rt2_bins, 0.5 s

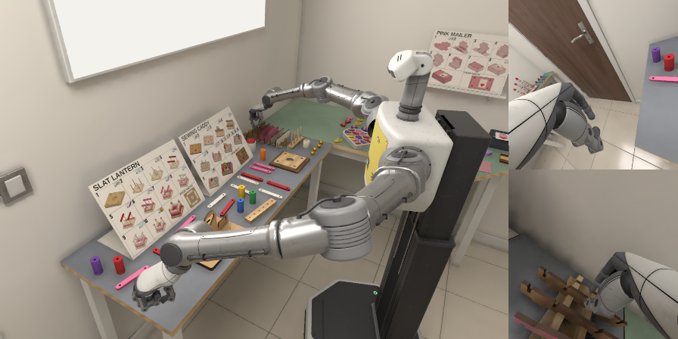R 651 -792 877, 0 0 -100, 93 -37 0, 5, tips 16 35 134, 17 66 135, 7 47 80, -11 43 71. L 702 547 973, 1 0 -100, -90 -43 0, 6, tips 17 -34 123, 18 -67 124, 7 -47 80, -11 -43 71. Base. Camera 384 1064 1720, 12 -84 -52, -99 -16 2

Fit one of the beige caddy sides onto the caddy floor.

0 128 128 113 128 128 128 243 128 128 128 128 128 128 128 128 128 128 128 128 128 128 128 128 128 128 240 128 128 128 128 128 128 128 128 128 128 128 128 128 128 128
